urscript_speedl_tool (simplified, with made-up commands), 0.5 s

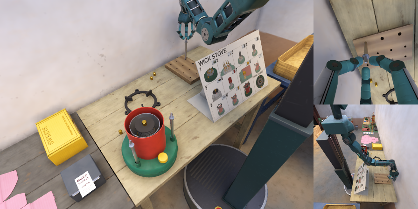R 130 523 1050, 1 100 0, -15 0 -99, 15, tips 0 -15 152, 14 8 152, -14 8 152. Base. Camera 707, -6 72 69, 100 9 0

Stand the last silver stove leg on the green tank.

speedl(in_tool([0.000, 0.001, 0.029, 0.00, 0.00, 0.00]), a=5)
rq_move(255)
set_thumb([0.000, 0.013, 0.000])
set_index([-0.015, -0.008, -0.002])
set_middle([0.013, -0.007, -0.002])
set_base([0.000, 0.000, 0.000])
